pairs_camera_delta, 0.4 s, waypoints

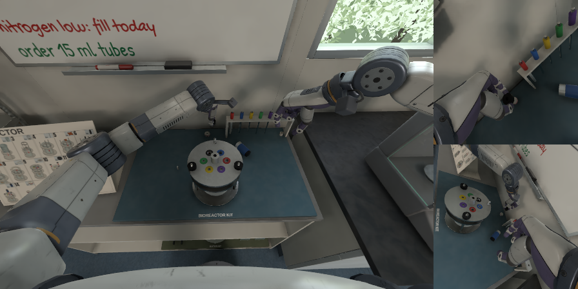R 205 -50 486, -1 64 77, -78 -49 40, 22, tips 15 21 124, 15 73 126, 6 44 74, -10 40 66, -21 39 60. L -19 -105 731, 0 63 77, -17 76 -62, 12, tips 15 -28 124, 15 -65 125, 7 -45 63, -10 -42 56, -22 -42 51. Base. Head 0 50. Camera 1435, 0 -64 -77

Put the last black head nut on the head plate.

R: position x=+0 y=+0 z=+0 grip=+1 thumb thumb_x=+0 thumb_y=+0 thumb_z=+0 index index_x=+0 index_y=-1 index_z=+0 middle middle_x=+0 middle_y=+0 middle_z=+0 little little_x=+1 little_y=+0 little_z=-1 | L: position x=+10 y=+40 z=-163 rotation rx=-0.4 ry=+11.3 rz=+13.4 grip=-12 thumb thumb_x=+2 thumb_y=-20 thumb_z=-7 index index_x=+3 index_y=+18 index_z=-6 middle middle_x=+0 middle_y=+1 middle_z=+0 ring ring_x=+0 ring_y=+0 ring_z=+0 little little_x=+0 little_y=+1 little_z=+0 | base forward=+0 left=+0 turn_left=+0.0
